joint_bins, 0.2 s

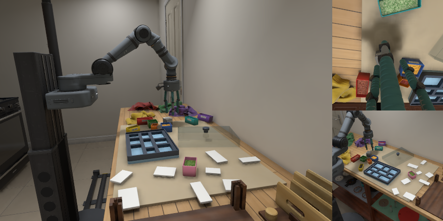R joints -1 -10 45 97 -12 44 -52, 609 80 97, 1 0 -100, 80 -60 1, 64. Torso joints 870. Base. Camera 358 -1137 396, 17 96 -23, 98 -18 -3

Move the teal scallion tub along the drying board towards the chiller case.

128 134 150 74 118 166 111 133 128 128 128 128
